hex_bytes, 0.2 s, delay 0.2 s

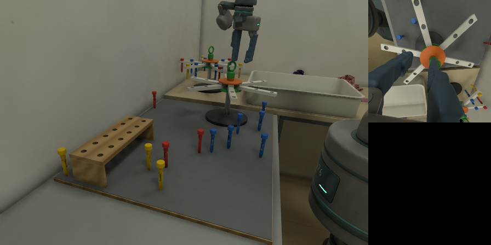R 200 137 905, -3 100 7, -78 -7 62, 38. Base. Camera 409, 1 41 91, 100 -3 0

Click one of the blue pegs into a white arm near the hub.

8CD79386775F834441935800800800
